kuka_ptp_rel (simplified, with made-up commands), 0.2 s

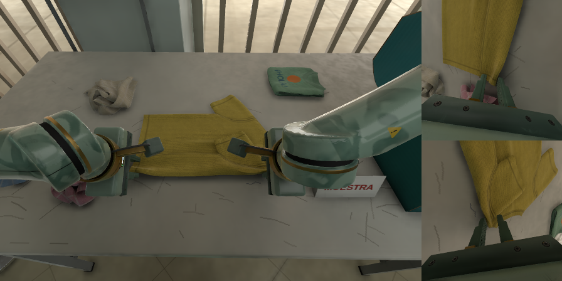R joints 132 28 -125 141 -141 81 4, 434 -124 35, 43 0 -90, 90 1 43, 25. L joints 84 49 -77 145 96 -123 42, 432 169 36, 42 -1 -91, -91 0 -42, 24. Torso joints 186. Base. Head 0 52. Camera 213 0 410, 62 0 -79, 0 -100 0

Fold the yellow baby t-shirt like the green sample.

R: PTP_REL {A1 2.91, A2 1.45, A3 2.48, A4 0.25, A5 5.00, A6 0.12, A7 -2.97}
R: GRIP(27.8)
L: PTP_REL {A1 0.37, A2 0.21, A3 0.30, A4 0.02, A5 0.60, A6 0.03, A7 -0.17}
